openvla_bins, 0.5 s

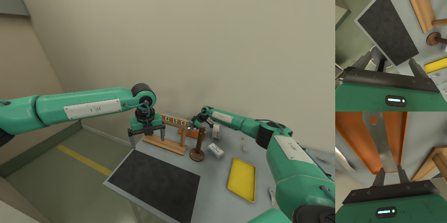R 173 134 930, -49 64 60, -32 51 -80, 37. L -79 126 498, 0 84 54, 94 -18 28, 110. Base. Camera 676, 0 -84 -55

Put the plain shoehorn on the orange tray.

116 126 152 134 136 150 51 128 128 128 128 128 128 255 128 128 128
